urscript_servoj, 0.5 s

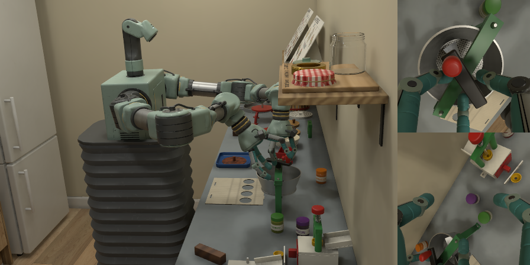R joints 101 59 -100 131 -154 97 48, 519 -286 257, 61 -9 -79, -79 0 -62, 95, tips 0 -55 146, 48 28 147, -48 27 147. L joints 82 2 -76 69 -134 115 -96, 541 -68 190, -6 -15 -99, -54 -83 16, 38, tips 0 29 147, 23 -14 146, -22 -14 146. Torso joints 451. Base. Camera 474 -1636 800, -13 94 -30, 99 12 -6
servoj([1.7584, 1.0323, -1.7367, 2.2812, -2.6819, 1.6843, 0.8404]) # right
rq_move(85) # right
set_thumb([0.000, -0.055, 0.146]) # right
set_index([0.048, 0.028, 0.147]) # right
set_middle([-0.048, 0.027, 0.147]) # right
servoj([1.4358, 0.0422, -1.3237, 1.1993, -2.3334, 2.0016, -1.6691]) # left
rq_move(186) # left
set_thumb([0.000, 0.029, 0.147]) # left
set_index([0.023, -0.014, 0.146]) # left
set_middle([-0.022, -0.014, 0.146]) # left
set_torso([0.451])
set_base([0.000, 0.000, 0.0000])

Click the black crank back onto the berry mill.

servoj([1.7590, 1.0317, -1.7369, 2.2824, -2.6826, 1.6856, 0.8411]) # right
set_thumb([0.000, -0.056, 0.146]) # right
set_index([0.049, 0.028, 0.146]) # right
set_middle([-0.048, 0.028, 0.147]) # right
servoj([1.5107, 0.1068, -1.3243, 1.3602, -2.3406, 2.0469, -1.5957]) # left
rq_move(106) # left
set_thumb([0.000, 0.053, 0.147]) # left
set_index([0.047, -0.026, 0.146]) # left
set_middle([-0.047, -0.027, 0.147]) # left
set_base([0.000, 0.000, -0.0001])
